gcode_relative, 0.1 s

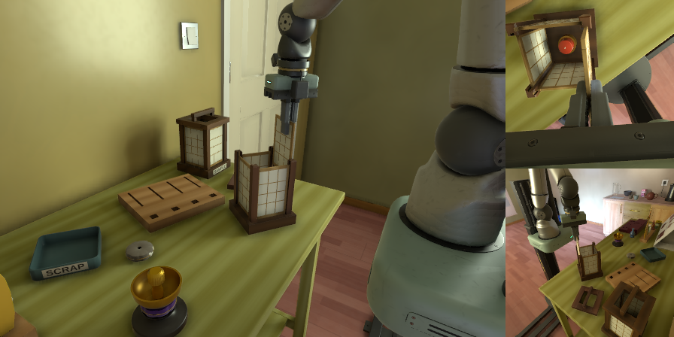R 391 -61 235, 0 0 -100, -59 -81 0, 3. Base. Camera 122 605 442, 43 -81 -40, -87 -49 4

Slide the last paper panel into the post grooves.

G91 G1 X-0.1 Y-0.1 Z-18.7 A0.0 B0.0 C0.0 S0.0
